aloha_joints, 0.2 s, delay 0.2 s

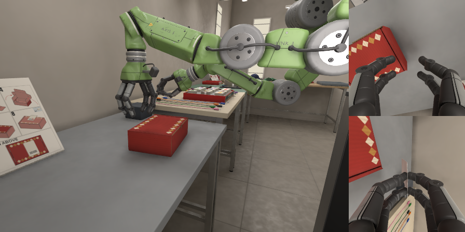R joints -10 -24 51 90 2 -69 36, 623 -161 184, 86 -9 -50, 50 -5 87, 0, tips 18 -4 146, 18 7 146, -18 6 147, -18 -5 145. L joints -9 22 57 30 55 -141 -55, 611 117 158, 0 0 -100, 47 88 0, 46, tips 19 31 146, 18 -31 146, -18 -31 147, -18 31 146. Torso joints 687. Base. Camera 346 674 300, 24 -94 -25, -97 -26 2
[-0.153, 0.389, 1.001, 0.525, 0.958, -2.469, -0.952, 0.37, 0.019, 0.031, 0.146, 0.018, -0.031, 0.146, -0.018, -0.031, 0.147, -0.018, 0.031, 0.146, -0.181, -0.413, 0.889, 1.562, 0.042, -1.206, 0.630, 0.00, 0.018, -0.004, 0.146, 0.018, 0.007, 0.146, -0.018, 0.006, 0.147, -0.018, -0.005, 0.145, 0.687, 0.000, 0.000, 0.000]

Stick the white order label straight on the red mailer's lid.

[-0.244, 0.597, 0.752, 0.540, 0.924, -2.417, -1.380, 0.26, 0.019, 0.025, 0.146, 0.018, -0.023, 0.146, -0.018, -0.023, 0.147, -0.018, 0.024, 0.146, -0.489, -0.487, 0.897, 1.621, -0.154, -1.312, 0.906, 0.00, 0.018, 0.008, 0.141, 0.018, -0.014, 0.134, -0.018, -0.014, 0.136, -0.018, 0.009, 0.139, 0.687, 0.000, 0.000, 0.000]
